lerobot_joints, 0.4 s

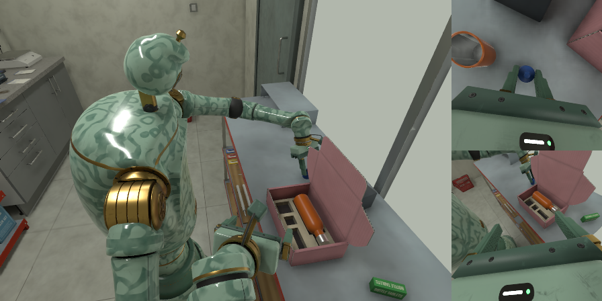R joints 8 48 43 142 -104 112 -57, 324 -268 280, 40 76 -52, 90 -42 8, 110. L joints 74 33 -69 72 -124 83 -54, 615 171 35, 17 -35 -92, -89 -45 0, 32. Torso joints 303. Base. Camera 248 -584 722, 3 81 -59, 100 -6 -4
{"right_j1.pos": 8.0, "right_j2.pos": 48.0, "right_j3.pos": 43.4, "right_j4.pos": 141.8, "right_j5.pos": -103.7, "right_j6.pos": 111.8, "right_j7.pos": -57.1, "right_grip.pos": 100, "left_j1.pos": 73.9, "left_j2.pos": 33.2, "left_j3.pos": -68.9, "left_j4.pos": 72.4, "left_j5.pos": -123.8, "left_j6.pos": 82.9, "left_j7.pos": -53.9, "left_grip.pos": 29, "t1.pos": 303.4, "forward.pos": 0.0, "left.pos": 0.0, "turn_left.pos": 0.0}

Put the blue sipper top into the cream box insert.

{"right_j1.pos": 8.0, "right_j2.pos": 48.0, "right_j3.pos": 43.5, "right_j4.pos": 141.8, "right_j5.pos": -103.7, "right_j6.pos": 111.8, "right_j7.pos": -57.1, "right_grip.pos": 100, "left_j1.pos": 78.5, "left_j2.pos": 38.5, "left_j3.pos": -67.3, "left_j4.pos": 80.9, "left_j5.pos": -122.8, "left_j6.pos": 91.5, "left_j7.pos": -56.7, "left_grip.pos": 0, "t1.pos": 303.5, "forward.pos": 0.1, "left.pos": -0.2, "turn_left.pos": 0.0}
